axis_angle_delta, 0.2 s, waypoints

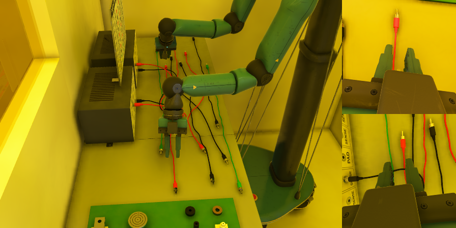R 525 -204 115, 5 -50 -86, -100 -9 0, 24. L 525 440 89, 5 49 -87, 99 -11 0, 24. Base. Camera 561 1235 895, -3 -78 -62, -100 6 -2

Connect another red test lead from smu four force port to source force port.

right position: -0.6 -0.2 -2.6; rotation: 0.10 0.00 -1.00 5.0
left position: -0.6 3.2 -1.0; rotation: 0.00 0.00 1.00 5.0
base: 0.0 0.0 0.0
